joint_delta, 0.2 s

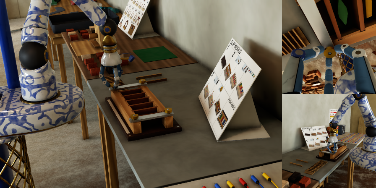R joints -72 29 -54 131 39 38 125, 363 146 950, 0 0 -100, -72 -70 0, 28, tips 0 -21 145, 21 11 146, -18 11 146. Torso joints 595. Base. Camera 257 -1726 1638, 11 92 -37, 99 -15 -7

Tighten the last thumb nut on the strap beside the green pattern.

R552471567500440476256514t500493501i506504500m492505500 B500500500
